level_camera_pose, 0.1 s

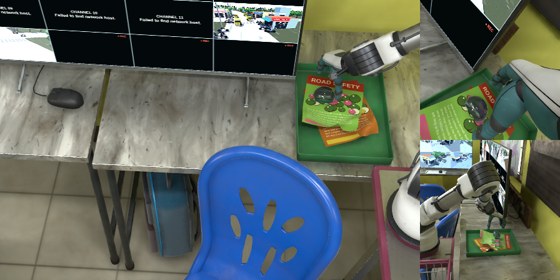R 330 1380 1208, 0 100 0, -34 0 94, 88, tips 15 -5 124, 21 99 125, 4 98 125, -13 98 121. Camera 1490, 0 81 59, 100 0 0
R583845552500600500466500594088t500500500i500500500m500500500r500500500

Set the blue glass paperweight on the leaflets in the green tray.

R581846553500600500482500598089
